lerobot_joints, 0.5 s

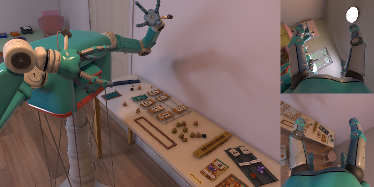R joints 33 72 24 122 -68 74 -80, 377 -285 620, 54 77 -34, 78 -61 -15, 126, tips 0 -73 123, 72 0 123, 0 72 123, -72 0 123. L joints 24 65 16 131 -20 30 -11, 301 218 697, 11 -90 42, 48 41 77, 126, tips 0 73 123, 73 0 123, 0 -73 123, -73 0 123. Torso joints 580. Base. Camera 728 -792 898, -35 79 -50, 90 43 5
{"right_j1.pos": 33.4, "right_j2.pos": 71.6, "right_j3.pos": 23.5, "right_j4.pos": 122.0, "right_j5.pos": -67.9, "right_j6.pos": 73.5, "right_j7.pos": -79.9, "right_grip.pos": 100, "right_thumb_x.pos": 0.0, "right_thumb_y.pos": -72.6, "right_thumb_z.pos": 123.2, "right_index_x.pos": 72.4, "right_index_y.pos": 0.0, "right_index_z.pos": 123.3, "right_middle_x.pos": 0.0, "right_middle_y.pos": 72.4, "right_middle_z.pos": 123.3, "right_ring_x.pos": -72.4, "right_ring_y.pos": 0.0, "right_ring_z.pos": 123.3, "left_j1.pos": 24.3, "left_j2.pos": 65.3, "left_j3.pos": 16.0, "left_j4.pos": 131.3, "left_j5.pos": -20.2, "left_j6.pos": 30.5, "left_j7.pos": -10.9, "left_grip.pos": 100, "left_thumb_x.pos": 0.0, "left_thumb_y.pos": 72.7, "left_thumb_z.pos": 123.1, "left_index_x.pos": 72.8, "left_index_y.pos": 0.0, "left_index_z.pos": 123.1, "left_middle_x.pos": 0.0, "left_middle_y.pos": -72.8, "left_middle_z.pos": 123.1, "left_ring_x.pos": -72.8, "left_ring_y.pos": 0.0, "left_ring_z.pos": 123.1, "t1.pos": 580.1, "forward.pos": 0.0, "left.pos": 0.0, "turn_left.pos": 0.0}

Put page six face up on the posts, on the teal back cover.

{"right_j1.pos": 33.4, "right_j2.pos": 71.6, "right_j3.pos": 23.5, "right_j4.pos": 122.0, "right_j5.pos": -67.9, "right_j6.pos": 73.5, "right_j7.pos": -79.9, "right_grip.pos": 100, "right_thumb_x.pos": 0.0, "right_thumb_y.pos": -72.5, "right_thumb_z.pos": 123.2, "right_index_x.pos": 72.3, "right_index_y.pos": 0.0, "right_index_z.pos": 123.3, "right_middle_x.pos": 0.0, "right_middle_y.pos": 72.3, "right_middle_z.pos": 123.3, "right_ring_x.pos": -72.3, "right_ring_y.pos": 0.0, "right_ring_z.pos": 123.3, "left_j1.pos": 14.3, "left_j2.pos": 65.4, "left_j3.pos": 15.9, "left_j4.pos": 131.4, "left_j5.pos": 10.7, "left_j6.pos": 2.5, "left_j7.pos": 24.7, "left_grip.pos": 100, "left_thumb_x.pos": 0.0, "left_thumb_y.pos": 72.7, "left_thumb_z.pos": 123.1, "left_index_x.pos": 72.8, "left_index_y.pos": 0.0, "left_index_z.pos": 123.1, "left_middle_x.pos": 0.0, "left_middle_y.pos": -72.8, "left_middle_z.pos": 123.1, "left_ring_x.pos": -72.8, "left_ring_y.pos": 0.0, "left_ring_z.pos": 123.1, "t1.pos": 580.1, "forward.pos": 0.3, "left.pos": 0.0, "turn_left.pos": 0.0}
